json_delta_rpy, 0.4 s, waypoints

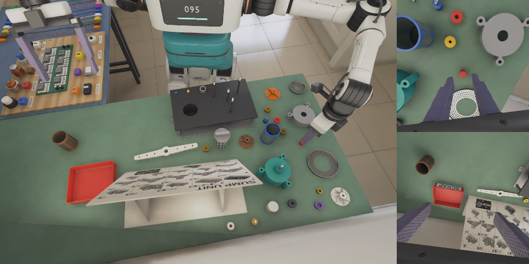R 418 -320 1125, 46 14 -88, -30 95 0, 128. L 437 443 868, 0 0 -100, -71 70 0, 36. Base. Camera 795 100 1572, -44 -7 -90, -10 99 -3

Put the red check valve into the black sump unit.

{"left": {"position": {"x": -0.4, "y": -1.3, "z": -41.7}, "rotation": {"roll": 0.0, "pitch": 0.0, "yaw": -0.1}}, "base": {"forward": -0.3, "left": 0.0, "turn_left": 0.0}}
